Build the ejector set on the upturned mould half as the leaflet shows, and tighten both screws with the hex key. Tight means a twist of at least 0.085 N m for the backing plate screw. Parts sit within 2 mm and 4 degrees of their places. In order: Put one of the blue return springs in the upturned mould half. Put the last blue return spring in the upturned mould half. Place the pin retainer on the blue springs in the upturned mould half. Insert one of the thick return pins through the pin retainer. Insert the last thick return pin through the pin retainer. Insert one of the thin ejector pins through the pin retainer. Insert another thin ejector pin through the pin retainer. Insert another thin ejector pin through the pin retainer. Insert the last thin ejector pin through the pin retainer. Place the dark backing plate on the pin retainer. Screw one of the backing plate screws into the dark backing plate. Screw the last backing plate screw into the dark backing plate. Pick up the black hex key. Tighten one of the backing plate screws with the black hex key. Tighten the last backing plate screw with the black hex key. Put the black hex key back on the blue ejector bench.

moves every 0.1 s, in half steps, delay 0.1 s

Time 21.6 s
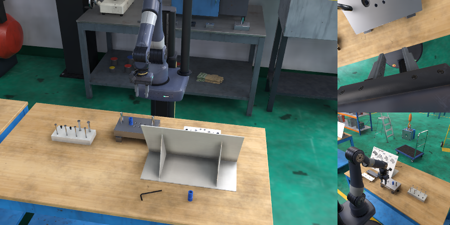C534 R474745653500600500402500520040e489631716

B491546490
B491551489
B490555488
B490558487
B489561486
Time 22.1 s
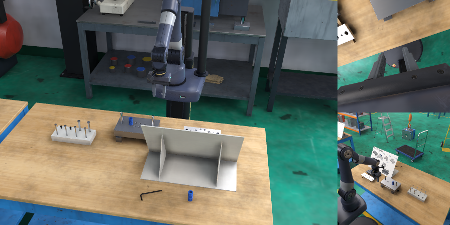C534 R495745653500600500403500523040e510631715

B489563487
B488565486
B488566485
B488568485
B488571485
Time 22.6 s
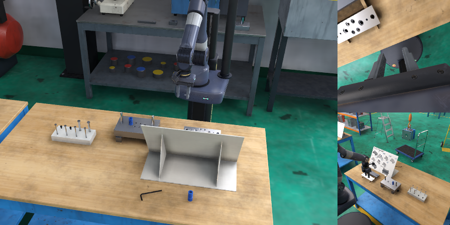C534 R526745652500600500404500529040e544631713

B488571485
B487573484
B487573484
B487571484
B487573484
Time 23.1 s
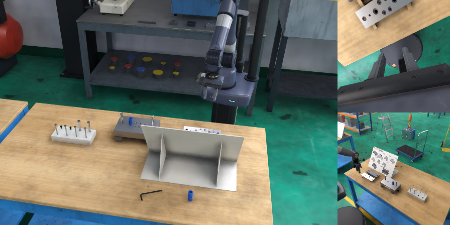C534 R564745648500600500406500535040e590631707

B487572485
B488571485
B488569485
B488565486
B488565486
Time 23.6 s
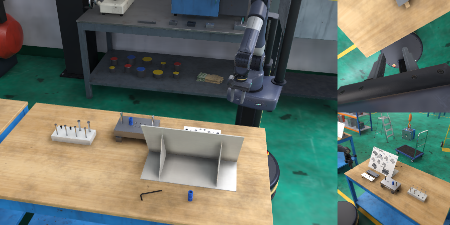C534 R597745642500600500408500540040e626631700

B489561486
B490558487
B490556488
B490553489
B491550489
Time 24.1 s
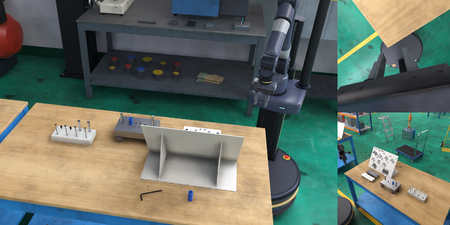C534 R625745636500600500411500545040e656631692

B492544490
B493541491
B493537492
B494532493
B495526494
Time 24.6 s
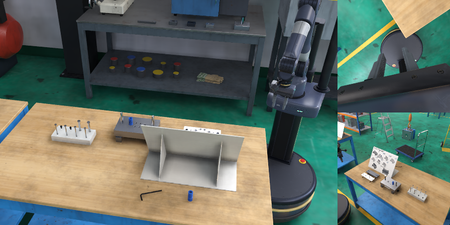C534 R645745631500600500412500548040e676631686

B496522495
B497517496
B498513498
B499507499
B500503499
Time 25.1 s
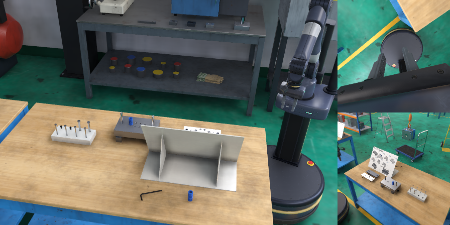C534 R653745628500600500413500549040e684631684

B502503497
B505508493
B508513489
B512518485
B515522481
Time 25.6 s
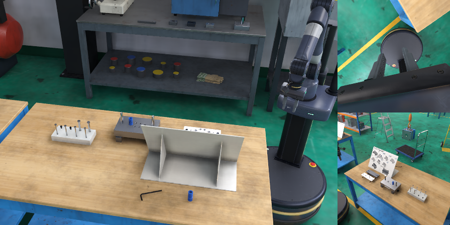C534 R653745626500600500414500551040e685631681

B518526477
B521531473
B524535469
B527539465
B530543462
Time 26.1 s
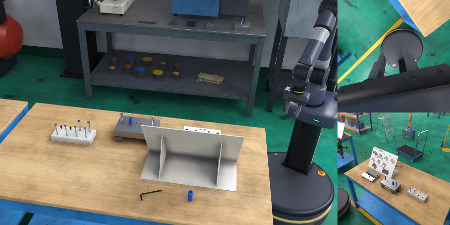C534 R653745612500600500420500560040e692631661

B531545461
B534548457
B537551454
B538554452
B538554452
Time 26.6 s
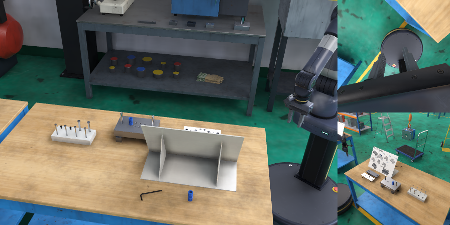C534 R650745591500600500431500572040e696631632

B541557449
B542558449
B543560447
B541558449
B542559447
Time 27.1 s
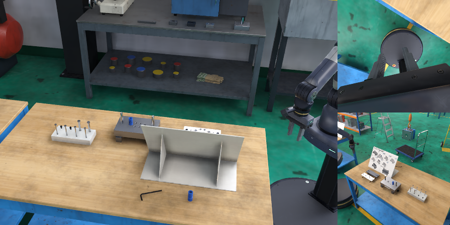C534 R643745569500600500445500583040e696631605

B542558448
B541557449
B540557449
B539555451
B538553453
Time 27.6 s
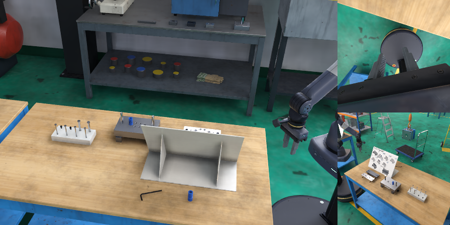C534 R629745545500600500464500593040e687631565

B537551455
B536550455
B533547459
B530543462
B528540464
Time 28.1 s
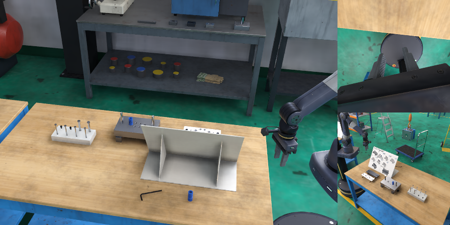C534 R614745529500600500480500598040e676631539

B524535469
B522532472
B518527476
B515523480
B513519483
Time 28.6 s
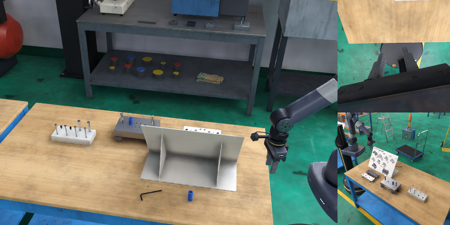C534 R604745519500600500491500600040e667631524

B510515488
B506510492
hold
hold
hold
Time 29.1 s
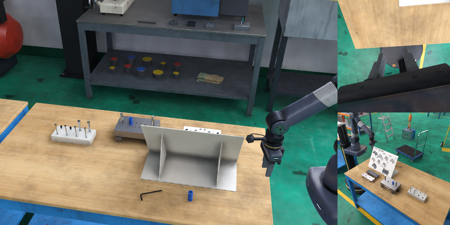C534 R600745517500600500494500600040e664631520

hold
hold
R500480500
R499460502
R490450501
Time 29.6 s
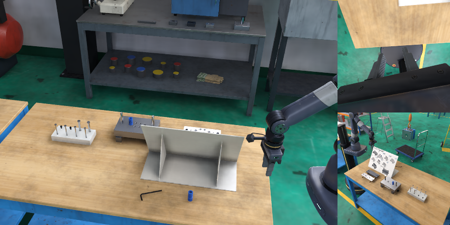C534 R600742517500600500494500600040e667630521

R472452500
R438474500
R410500500500502500500
R397512499
R393512499500502500500
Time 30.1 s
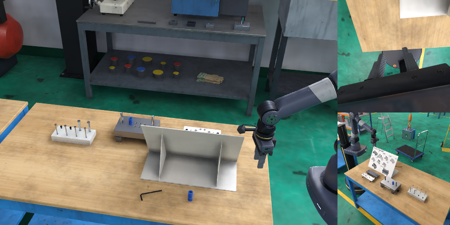C534 R585735517500600500495500600040e654633520

R394510500500502500500
R397510499
R394510500499502502500
R397512499499504502500
R397514499
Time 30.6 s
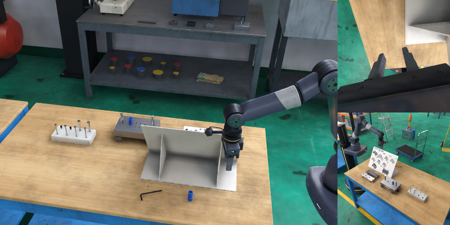C534 R555738516500600500497500600040e629645519

R402518500
R418528499499502502500
R433540501
R452552500
R468564500
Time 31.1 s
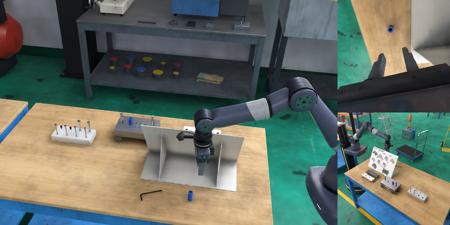C534 R532746516501600499499501600040e611662519

R484574500502500501500
R495578502
R500566500
R502546501
R502520501
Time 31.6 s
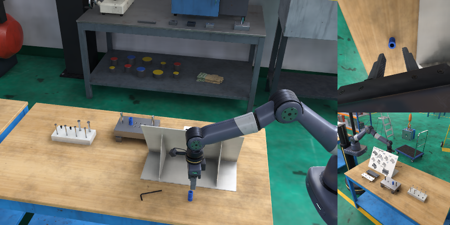C534 R528766516501600500499500600040e604671519

R502506501
hold
hold
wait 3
R503496502
hold
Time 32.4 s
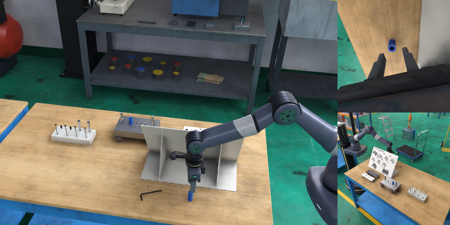C534 R528767516500600500499500600040e604671519

hold
hold
R497516498
R493532496
R493540496
R497540498
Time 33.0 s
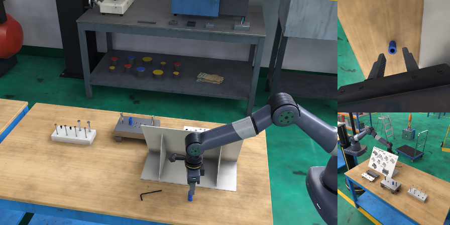C534 R527772515500600500499500600040e602675518

R500538500
R502534501
R502516501
hold
hold
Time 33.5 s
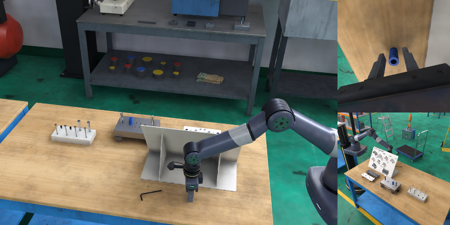C534 R527780515500600500499500600040e600679518

R502498501500500500460
hold
hold
hold
hold
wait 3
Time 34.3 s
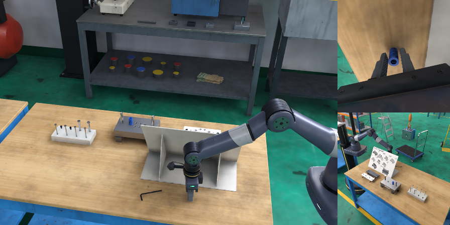C534 R527780515500600500499500600025e600679518

hold
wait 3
R503482499
R510464499499496502500
R537456496499482502500
R562456491500466500500
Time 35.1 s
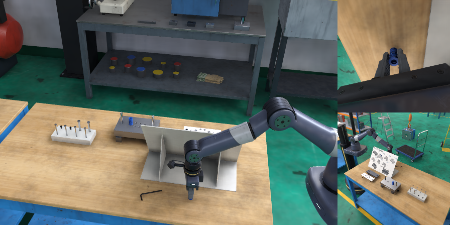C534 R529775515500600500496500600019e604672518

R583458487501456498500
R596458485500450500500
R597460486498448499500
R597460486499448497500
R597460486501448498500
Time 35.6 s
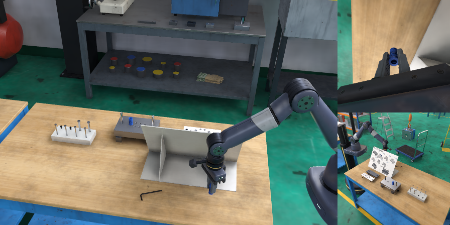C534 R552765511499600500453500588019e621652516

R599458487500446500500
R599458491498446499500
R595458498499448497500
R595458507501448498500
R592458515500448500500
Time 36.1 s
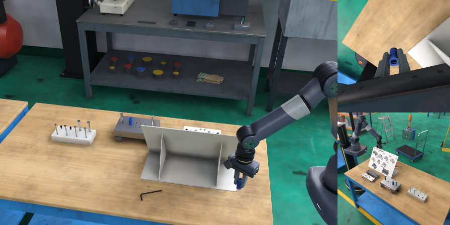C534 R579753509500600500416500554019e644637517

R586458523500450500500
R576462529501454498500
R559470526501464498500
R539480520499476497500
R520490514498488499500
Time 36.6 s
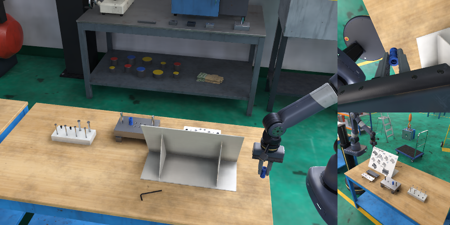C534 R599744515500600500401500516019e664631520

R504496505500496500500
hold
R500500500
hold
hold
R499500502
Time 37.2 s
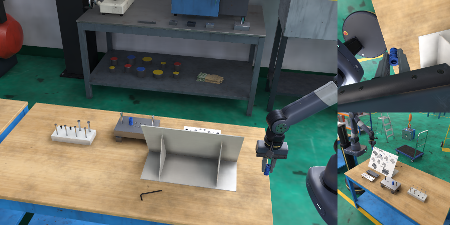C534 R600743516500600500401500512019e665631520

hold
hold
hold
B499499501
B497496503
B494491507
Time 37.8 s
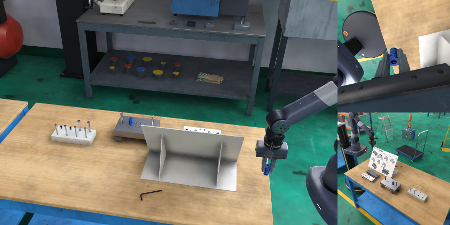C534 R601743516500600500401500512019e665631521

B491485512
B488481516
B485477519
B483472523
B481467526
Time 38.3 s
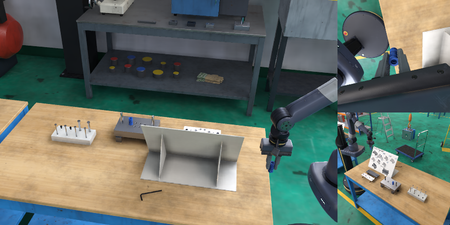C534 R608743522500600500400500505019e672631531

B477462530
B475460533
B473457536
B471453538
B469448541
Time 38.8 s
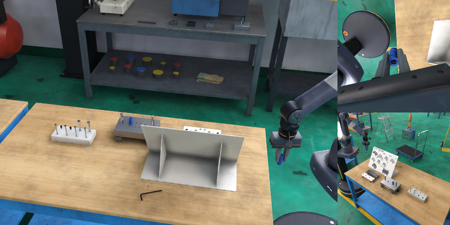C534 R621743534500600500400500492019e683631552

B469446543
B466443546
B465442546
B464439549
B465439549
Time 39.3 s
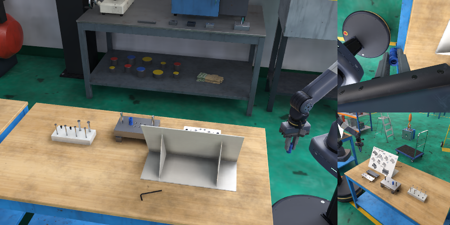C534 R635743554500600500403500475019e693631582

B464438550
B463438550
B463437551
B464438549
B464439549
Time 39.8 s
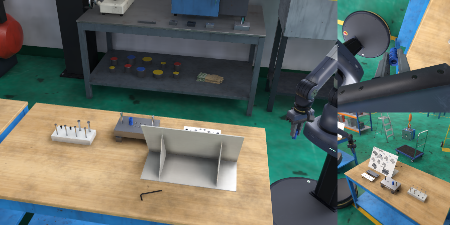C534 R646743579500600500410500456019e698631617

B464440548
B465441547
B466442546
B467444545
B469449542
